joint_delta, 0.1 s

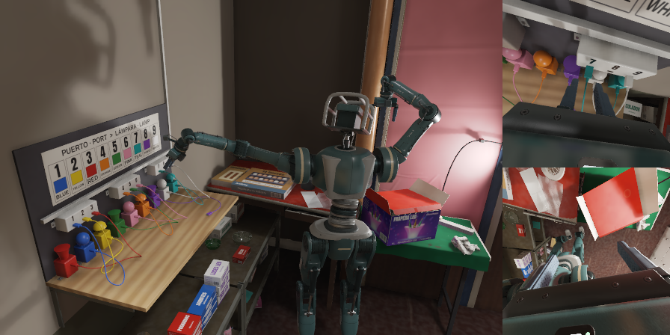R joints 2 143 34 89 -31 112 -152, 303 -285 415, 0 0 -100, 0 -100 0, 110. L joints 105 58 59 58 -61 -84 -44, 113 879 222, 19 57 -80, 95 -32 0, 30. Torso joints 494. Base. Camera -1533 513 827, 94 -3 -35, -4 -100 0

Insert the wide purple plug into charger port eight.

R501497499507499496502500 L444426542678472468468500 T503
